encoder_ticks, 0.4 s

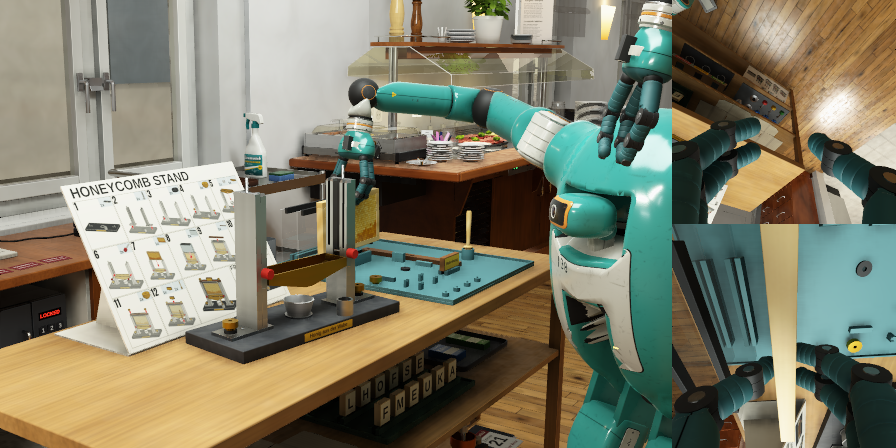R joints 123 130 -108 98 -72 85 51, 306 -593 165, 21 12 -97, -49 87 0, 10, tips 0 -13 145, 12 13 146, -12 14 147. L joints 113 97 -55 109 -63 106 110, 376 323 365, 26 -10 -96, 44 90 3, 38, tips 0 28 146, 12 -27 146, -12 -27 147. Torso joints 469. Base. Camera 1136 1139 480, -41 -89 -19, -91 42 0
3445,3530,818,3163,1226,3014,2631,10,0,-13,145,12,13,146,-12,14,147,3330,3155,1417,3286,1335,3250,3299,38,0,28,146,12,-27,146,-12,-27,147,469,0,0,2048

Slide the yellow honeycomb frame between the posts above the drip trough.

3466,3543,936,3315,1241,3100,2816,0,0,8,135,12,-1,139,-12,-4,139,3328,3155,1415,3286,1335,3248,3298,38,0,28,146,12,-27,146,-12,-27,147,469,0,0,2048
